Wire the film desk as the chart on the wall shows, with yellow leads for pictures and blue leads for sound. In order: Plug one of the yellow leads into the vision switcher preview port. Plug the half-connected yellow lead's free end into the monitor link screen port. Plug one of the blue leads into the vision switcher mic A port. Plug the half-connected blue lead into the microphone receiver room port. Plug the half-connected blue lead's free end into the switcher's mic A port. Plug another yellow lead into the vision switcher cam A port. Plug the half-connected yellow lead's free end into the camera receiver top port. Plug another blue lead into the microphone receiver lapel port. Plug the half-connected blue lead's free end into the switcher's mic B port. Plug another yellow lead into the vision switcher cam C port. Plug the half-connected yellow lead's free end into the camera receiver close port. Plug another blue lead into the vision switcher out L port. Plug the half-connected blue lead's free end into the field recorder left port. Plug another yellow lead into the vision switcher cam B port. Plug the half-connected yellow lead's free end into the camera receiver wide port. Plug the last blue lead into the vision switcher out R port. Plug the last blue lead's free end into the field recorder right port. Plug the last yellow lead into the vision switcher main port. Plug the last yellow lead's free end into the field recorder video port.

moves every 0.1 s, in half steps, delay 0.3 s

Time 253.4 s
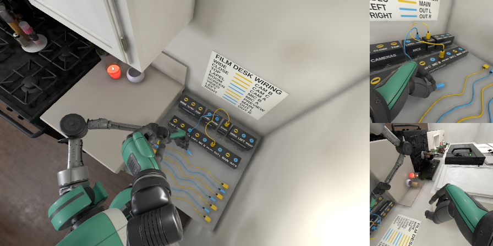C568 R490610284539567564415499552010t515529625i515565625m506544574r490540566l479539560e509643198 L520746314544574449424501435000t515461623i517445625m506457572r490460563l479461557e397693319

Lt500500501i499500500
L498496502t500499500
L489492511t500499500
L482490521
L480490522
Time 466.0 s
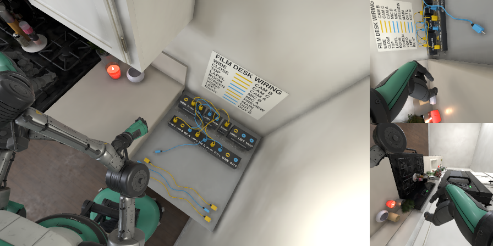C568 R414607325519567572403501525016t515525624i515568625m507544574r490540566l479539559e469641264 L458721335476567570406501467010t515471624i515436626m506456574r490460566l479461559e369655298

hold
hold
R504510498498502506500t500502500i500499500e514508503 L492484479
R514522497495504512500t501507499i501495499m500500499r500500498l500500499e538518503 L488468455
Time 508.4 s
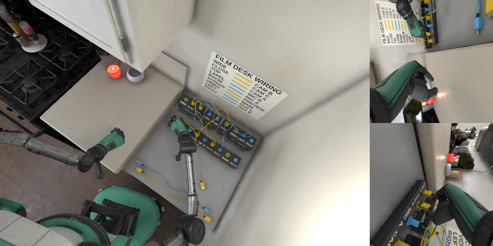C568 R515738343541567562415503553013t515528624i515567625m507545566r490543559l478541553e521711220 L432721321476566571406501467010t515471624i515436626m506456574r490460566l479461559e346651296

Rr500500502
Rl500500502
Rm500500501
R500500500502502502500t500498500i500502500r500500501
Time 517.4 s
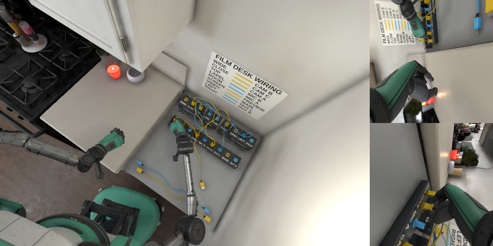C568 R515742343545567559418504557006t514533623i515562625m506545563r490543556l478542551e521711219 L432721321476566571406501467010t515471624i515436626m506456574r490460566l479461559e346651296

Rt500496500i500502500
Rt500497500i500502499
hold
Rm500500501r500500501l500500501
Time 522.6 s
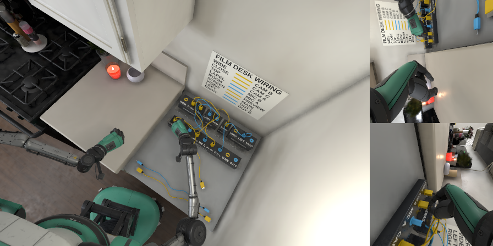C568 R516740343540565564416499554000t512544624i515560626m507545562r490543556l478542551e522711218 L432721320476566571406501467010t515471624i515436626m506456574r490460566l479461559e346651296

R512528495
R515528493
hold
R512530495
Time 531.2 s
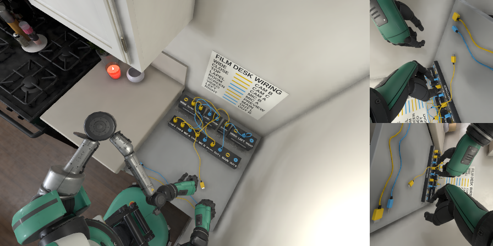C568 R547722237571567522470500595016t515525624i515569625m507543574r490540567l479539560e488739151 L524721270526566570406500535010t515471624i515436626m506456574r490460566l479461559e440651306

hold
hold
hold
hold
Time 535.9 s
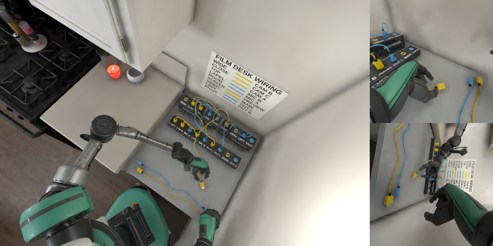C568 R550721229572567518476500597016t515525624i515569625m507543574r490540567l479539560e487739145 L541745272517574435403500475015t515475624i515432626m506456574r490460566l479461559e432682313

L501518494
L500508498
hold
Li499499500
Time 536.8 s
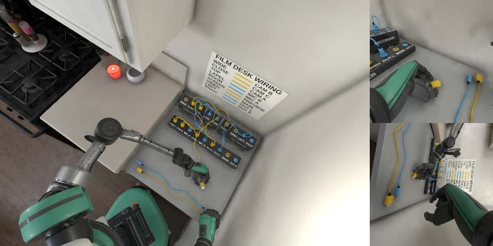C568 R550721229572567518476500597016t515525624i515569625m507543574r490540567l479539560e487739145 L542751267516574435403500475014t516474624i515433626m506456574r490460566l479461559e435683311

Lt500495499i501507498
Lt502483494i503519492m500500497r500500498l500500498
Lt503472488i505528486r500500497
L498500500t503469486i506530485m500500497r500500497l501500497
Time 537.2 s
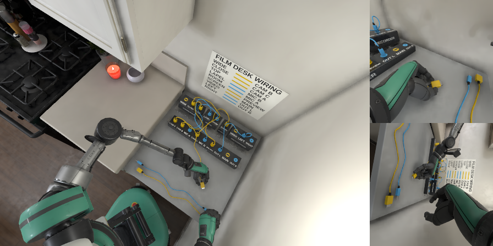C568 R550721229572567518476500597016t515525624i515569625m507543574r490540567l479539560e487739145 L542751267517574435403500475008t515470625i516438627m506456574r490460566l479461559e435683311

L498492500m500500497r500500497
L500484500m500500497r500500497l501499498
L500476500t501476491i504523490m500500497r500500497l500500498
L500476500t500484495i502515495m500500497r500500497l500500498
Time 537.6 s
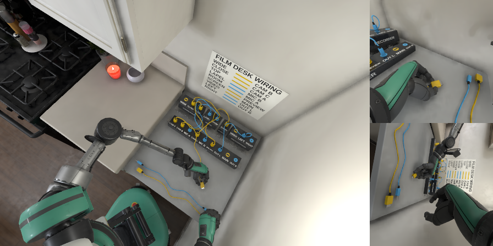C568 R550721229572567518476500597016t515525624i515569625m507543574r490540567l479539560e487739145 L542751267516574435403500475006t516469624i516440625m506456571r490460563l479461557e435683311

L500478500t500486496i500514495m500500497l500500498
L500486498t504486496m500500497r500499497l500499498
L500492500m500500497l500499498
hold
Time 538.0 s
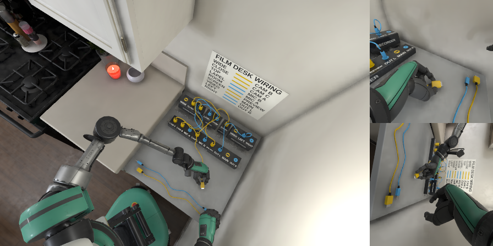C568 R550721229572567518476500597016t515525624i515569625m507543574r490540567l479539560e487739145 L542747267516574435403500475005t514468624i520440626m506456567r490460559l479460554e435680312

Lm500499498r499499499l500499499
hold
L500492504502500500500
L497476510510504499500r500498499
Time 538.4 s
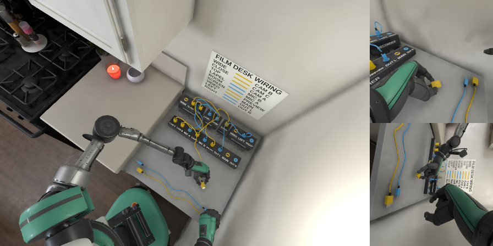C568 R551721229572567518476500597016t515525624i515569625m507543574r490540567l479539560e487739145 L542745267516574435403500476007t516469624i515440625m506456564r491459557l479459552e434679312

L494458522518506496500
L493442538527510494500
L487436555533512493500t502483495i503516495e471454512
L486432571533512493500e465460511
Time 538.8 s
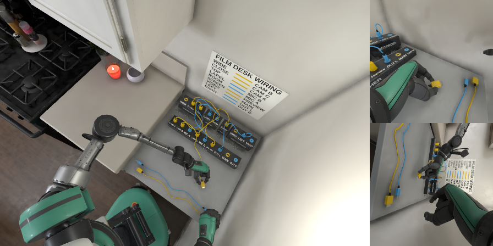C568 R551721229572567518476500597016t515525624i515569625m507543574r490540567l479539560e487739145 L542744268516576437403500476007t516469624i515440625m506455563r490458556l478458551e434677313

L483438581533512495500t501485495i502514495e463472509
L481446587533514495500e463480507
L480452589533514493500
L480458591533512493500t502486496
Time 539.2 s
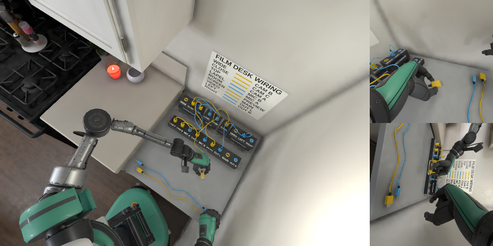C568 R550721229572567518476500597016t515525624i515569625m507543574r490540567l479539560e487739145 L539731280516587454402510485007t516469624i516439626m506455563r490457556l478458551e428668315

L480464595533512493500
L480470597535512493500
L478474596535512495500
L478476596533512495500
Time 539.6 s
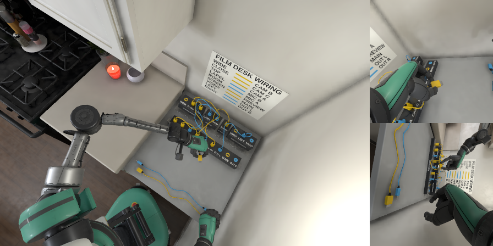C568 R550721229572567518476500597016t515525624i515569625m507543574r490540567l479539560e487739145 L535721299517595475401517497007t516469624i515439626m506455563r490457556l478458551e420665316

L478482596533514493500e478496500
L478488598535514493500
L477490600535512493500
L477496600533512493500
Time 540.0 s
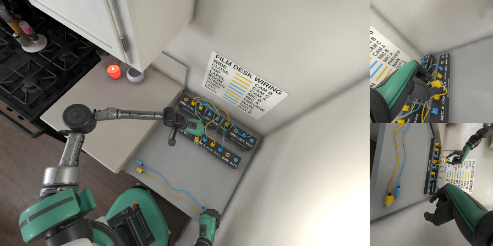C568 R550721229572567518476500597016t515525624i515569625m507543574r490540567l479539560e487739145 L531716318519598495402520509007t516469624i515439625m506455563r490457556l478458551e414665317

L478500598535512493500
L478504596535512493500t501484495i503516495
L478510592535512493500t500485495i502514495
L481516585535512493500t501484495i503516494
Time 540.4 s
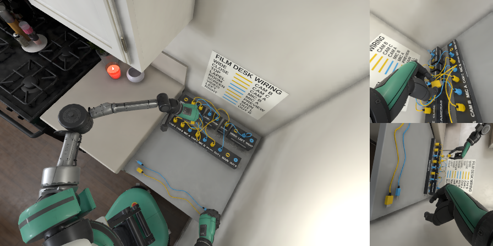C568 R550721229572567518476500597016t515525624i515569625m507543574r490540567l479539560e486739145 L526713343526595519405521524007t516469624i515439625m506455563r490457556l478458551e411666317

L482520575535512493500t501486496i502515495
L484526565535512493500e500516500
L485530553533512495500i502514495
L490532541533512495500
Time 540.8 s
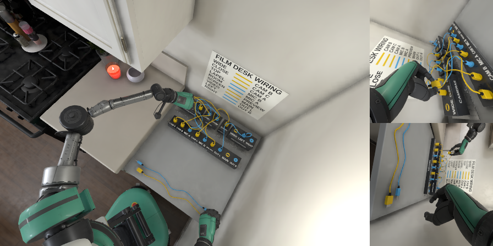C568 R550721229572567518476500597016t515525624i515569625m507543574r490540567l479539560e486739145 L521715363533586539409518537007t516469624i516439625m506455563r490457556l478458551e411670317

L491532529527510494500
L494532520518506496500
L497526512510504497500
L499520506
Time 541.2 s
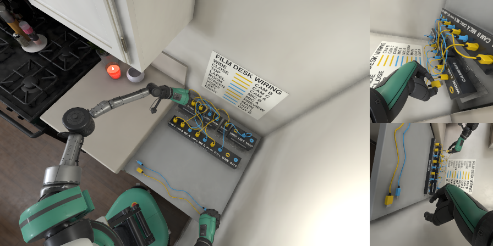C568 R550721229572567518476500597016t515525624i515569625m507543574r490540567l479539560e487739145 L519721375540573555413511548007t516469624i515439625m506455563r490457556l478458551e411674316

L500512504
hold
hold
hold
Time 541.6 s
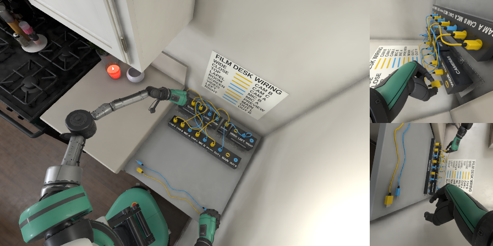C568 R550721229572567518476500597016t515525624i515569625m507543574r490540567l479539560e487739145 L518726379544567560415509552007t516469624i515440625m506455563r490457556l478458551e411678316

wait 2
L504502504505504506500
L507506511511508509500
L507508509507506507500
L502510502
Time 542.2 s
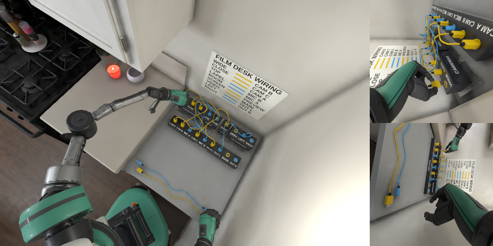C568 R550721229572567518476500597016t515525624i515569625m507543574r490540567l479539560e487739145 L518727379544567560415509552007t516469624i515440625m506455563r490457556l478458551e411679316

L500506500
hold
L500500500
hold
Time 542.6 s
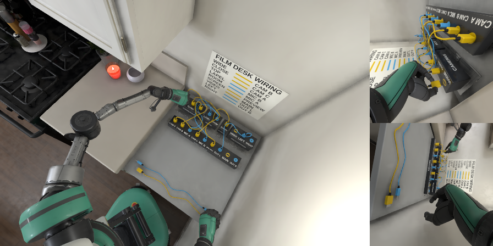C568 R551721229572567518476500597016t515525624i515569625m507543574r490540567l479539560e487739145 L519728381543566561417502555007t516469624i515440625m506455563r490457556l478458551e415679316

hold
hold
L498500498
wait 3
L500500500497500494500
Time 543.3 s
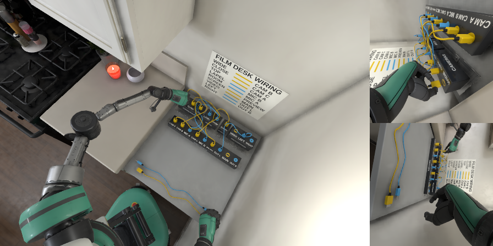C568 R550721229572567518476500597016t515525624i515569625m507543574r490540567l479539560e487739145 L519729380543566561417502555007t516469624i515440625m506455563r490457556l478458551e415680316

L500502500493500489500
L500506500495502492500
L500506500
L500502502500500498500
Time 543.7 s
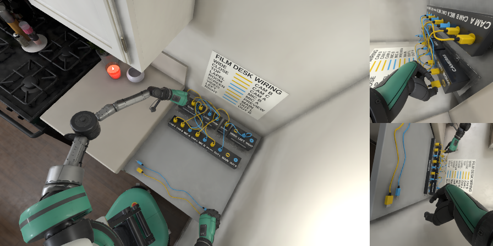C568 R551721229572567518476500597016t515525624i515569625m507543574r490540567l479539560e487739145 L519729380544566561417504555007t516469624i515440625m506455563r490457556l478458551e414680316

L498500502
L496500502
L496500502
L498500500502500504500
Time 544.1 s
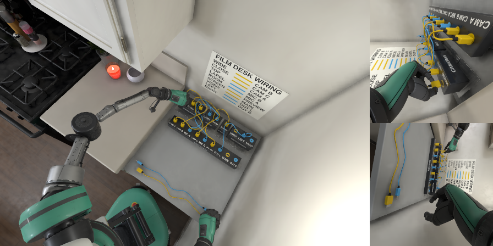C568 R550721229572567518476500597016t515525624i515569625m507543574r490540567l479539560e487739145 L519730381547566559417509556007t516469624i515440625m506455563r490457556l478458551e415682315

L500502500503500506500
L502502500503500506500
L502504498503500506500
L502506498503500506500t501483495i503516495
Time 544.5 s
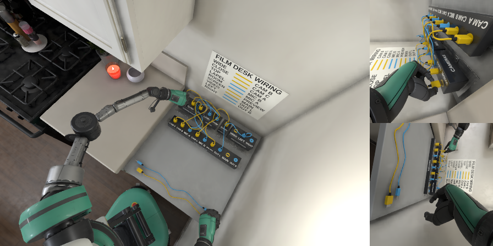C568 R550721229572567518476500597016t515525624i515569625m507543574r490540567l479539560e487739145 L518730381546566560417507556007t516469624i515439625m506455563r490457556l478458551e414682315

Lt501480493i503519493
L500506500t502477492i504522491
Lt504475490i505526489
Lt505473489i506528487
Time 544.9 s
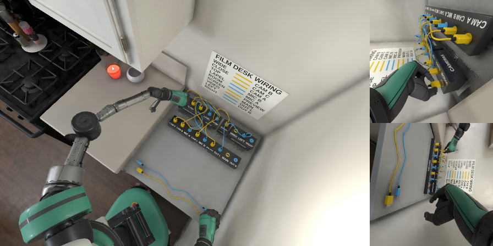C568 R550721229572567518476500597016t515525624i515569625m507543574r490540567l479539560e487739145 L519731380543566561417503556007t515468624i516439626m506455563r490457556l478458551e415681315

Lt505470487i506531485
hold
hold
L498506504
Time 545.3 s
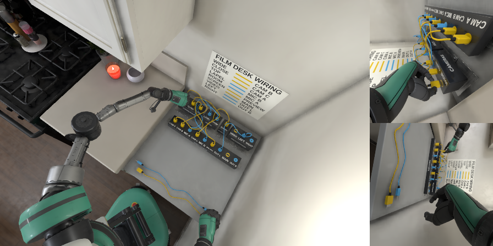C568 R550721229572567518476500597016t515525624i515569625m507543574r490540567l479539560e487739145 L519731380543566561417503556006t514468624i515439626m506455563r490457556l478458551e415681315

L496510506
L496512506500504502500
L494514505500506502500
L496516506500496502500
L498518506500484502500
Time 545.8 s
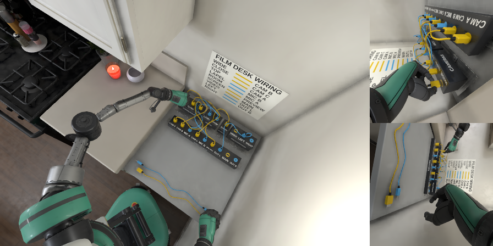C568 R550721229572567518476500597016t515525624i515569625m507543574r490540567l479539560e487739145 L519731381543566561417503556005t514467624i515439626m506455563r490457556l478458551e415681315

L496518506500490502500
L493518507500504502500
L493520509
Le506500501
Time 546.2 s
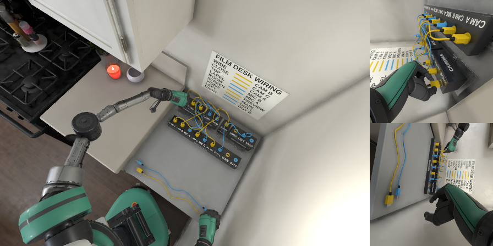C568 R550721228572567518476500597016t515525624i515569625m507543574r490540567l479539560e487739145 L519731381542566562416503554005t514467623i515439626m506455563r490457556l478458551e415681315

L496516506t508472488
hold
hold
hold
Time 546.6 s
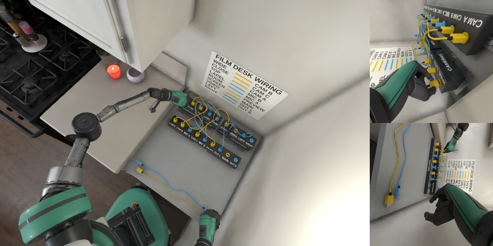C568 R550721228572567518476500597016t515525624i515569625m507543574r490540567l479539560e487739145 L518732381543566562417503555005t512466623i515438626m506455563r490457556l478458551e416682315

hold
hold
L498508504
L498504502t505478492i504525490
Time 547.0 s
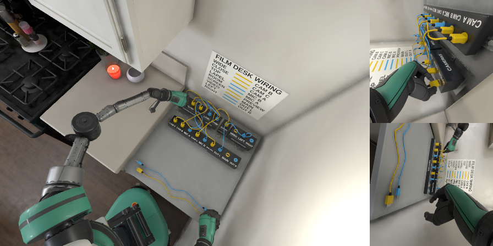C568 R550721228572567518476500597016t515525624i515569625m507543574r490540567l479539560e487739145 L518732381543566562417503555005t514467623i515438626m506455563r490457556l478458551e415681315

L498504502t501492498i501509498
Lt499501500i496500500
L496506504t500502500i492499499
Lt501502500i497499499
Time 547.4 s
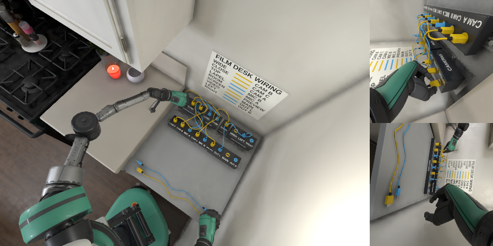C568 R550721229572567518476500597016t515525624i515569625m507543574r490540567l479539560e487739145 L518732381543566562417503555005t516467623i520438626m506455563r490457556l478458551e415681316

Li499499499
Lt500504500i499496499m500500502r500501501l500501501
Lr500501502l500501504
Lt501503501i500498500m500501507r500502506l500501503
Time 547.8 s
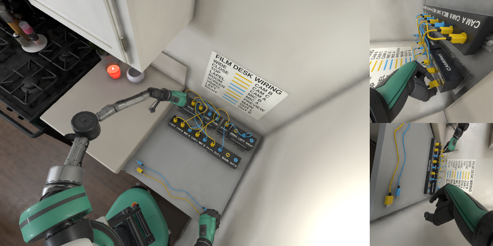C568 R550721229572567518476500597016t515525624i515569625m507543574r490540567l479539560e487739145 L518733381542566562417502555009t514469624i515435626m506455563r490457556l478458551e415681316

Lm500503506r500501504l501501505
Li501501500m500501506r500503504l501501504
L502492498i500501500m500500505r500502503l501501504
L504482498i500501500r500501503l500500502
